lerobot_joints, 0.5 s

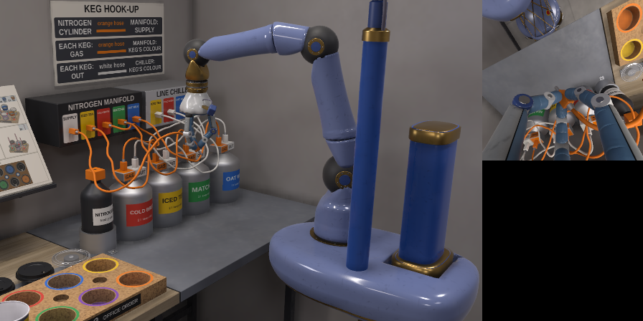R joints -28 8 -9 94 -1 77 -17, 451 130 324, 3 -3 -100, 81 59 1, 9, tips 0 -10 143, 13 5 145, -13 6 145. Torso joints 581. Base. Camera -568 1346 702, 56 -79 -26, -81 -58 2
{"j1.pos": -27.7, "j2.pos": 8.3, "j3.pos": -8.9, "j4.pos": 94.3, "j5.pos": -1.2, "j6.pos": 76.5, "j7.pos": -16.9, "grip.pos": 7, "thumb_x.pos": 0.0, "thumb_y.pos": -10.0, "thumb_z.pos": 143.4, "index_x.pos": 12.9, "index_y.pos": 5.2, "index_z.pos": 145.4, "middle_x.pos": -13.2, "middle_y.pos": 5.6, "middle_z.pos": 145.1, "t1.pos": 581.3, "forward.pos": 0.0, "left.pos": 0.0, "turn_left.pos": 0.0}

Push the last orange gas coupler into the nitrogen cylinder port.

{"j1.pos": -26.5, "j2.pos": 10.6, "j3.pos": -7.9, "j4.pos": 89.5, "j5.pos": 8.4, "j6.pos": 55.1, "j7.pos": -13.9, "grip.pos": 0, "thumb_x.pos": 0.0, "thumb_y.pos": -5.1, "thumb_z.pos": 141.1, "index_x.pos": -8.1, "index_y.pos": 1.2, "index_z.pos": 134.4, "middle_x.pos": 6.6, "middle_y.pos": 0.3, "middle_z.pos": 134.1, "t1.pos": 581.3, "forward.pos": 0.1, "left.pos": 0.0, "turn_left.pos": 0.0}
